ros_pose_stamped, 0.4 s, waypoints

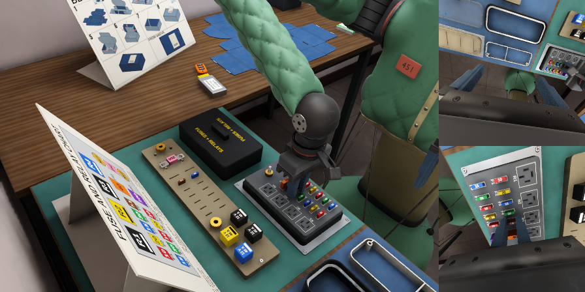R 606 9 54, 0 0 -100, 100 -2 0, 18. L 614 283 279, 0 0 -100, 0 -100 0, 110. Camera 1098 324 686, -47 -57 -68, -79 61 3
right_pose: {position: {x: 0.6064, y: 0.0088, z: 0.0544}, orientation: {x: 0.715, y: 0.699, z: 0.000, w: 0.001}}
right_gripper: {position: 0.0177}
left_pose: {position: {x: 0.6141, y: 0.2827, z: 0.2794}, orientation: {x: -1.000, y: -0.001, z: 0.001, w: 0.000}}
left_gripper: {position: 0.1100}

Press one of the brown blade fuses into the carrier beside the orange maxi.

right_pose: {position: {x: 0.6060, y: 0.0086, z: 0.0350}, orientation: {x: 0.715, y: 0.699, z: -0.001, w: 0.000}}
right_gripper: {position: 0.0097}
left_pose: {position: {x: 0.6145, y: 0.2827, z: 0.2790}, orientation: {x: -1.000, y: -0.001, z: 0.001, w: 0.000}}
